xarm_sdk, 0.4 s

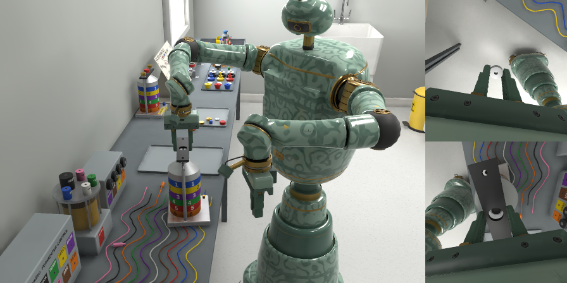R 503 -68 270, 1 1 -100, 89 -46 0, 39. L 513 362 288, -2 2 -100, -34 -94 -1, 22. Base. Camera 1047 1068 920, -45 -77 -45, -86 51 -1
right.set_servo_cartesian([502.5, -67.7, 269.5, -179.9, -0.9, 62.8])
right.set_gripper_position(301)
left.set_servo_cartesian([512.5, 362.1, 287.7, -179.3, 1.6, -19.9])
left.set_gripper_position(173)
base.move(0.0, 0.0, 0.0)

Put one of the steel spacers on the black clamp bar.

right.set_servo_cartesian([502.9, -67.8, 265.1, -179.8, -0.9, 62.8])
right.set_gripper_position(11)
left.set_servo_cartesian([512.7, 361.9, 287.8, -179.4, 1.6, -19.9])
left.set_gripper_position(2)
base.move(0.0, 0.1, 0.0)
